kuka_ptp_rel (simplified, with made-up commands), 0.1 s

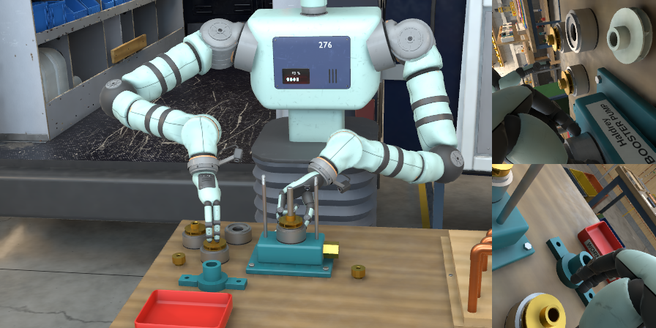R joints 55 56 -62 109 60 -73 76, 505 -162 71, 0 0 -100, 96 26 0, 70, tips 12 -2 104, 18 81 105, 3 80 105. L joints 27 20 -40 112 38 -64 -32, 472 -1 72, 76 0 -65, -1 100 0, 18, tips 13 -18 104, 13 -61 105, 5 -37 62. Torso joints 300. Base. Camera 1831 192 673, -93 -20 -32, -19 98 -4

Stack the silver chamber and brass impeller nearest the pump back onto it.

R: PTP_REL {A1 0.01, A2 0.01, A3 0.00, A4 0.06, A5 0.00, A6 -0.05, A7 0.05}
R: GRIP(69.8)
L: PTP_REL {A1 -1.28, A2 0.91, A3 0.50, A4 3.09, A5 0.61, A6 -1.90, A7 0.76}
L: GRIP(27.0)
